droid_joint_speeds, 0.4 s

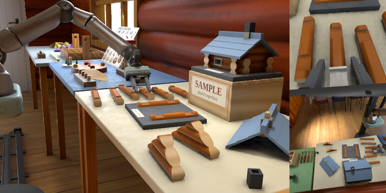R joints -23 58 -41 85 -23 49 -72, 625 -199 20, -5 -78 -63, -100 7 0, 48. Torso joints 386. Base. Camera 119 -1352 317, 39 88 -25, 91 -41 1

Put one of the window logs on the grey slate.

[0.00, 0.00, 0.00, -0.01, 0.00, 0.01, 0.00, 1.00, 0.000, 0.000, 0.000, 0.000]
